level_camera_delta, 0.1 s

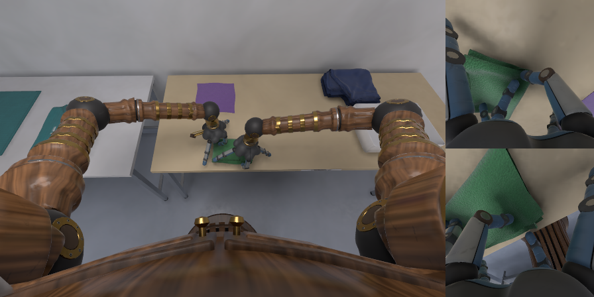R 102 870 397, -9 100 -2, 14 0 -99, 44, tips 0 -32 179, 146 0 157, 0 32 179, -146 0 158. L -32 875 500, 8 100 4, -90 5 44, 11, tips 0 16 178, 145 0 159, 0 -15 179, -143 0 160. Base. Camera 1704, 0 88 47, 100 0 0

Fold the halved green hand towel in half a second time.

R500503501499500500494t500504499i500500500m500496499r500500501 L499503500500500500508t500505503i502500498m499496502r496500496 B500500500
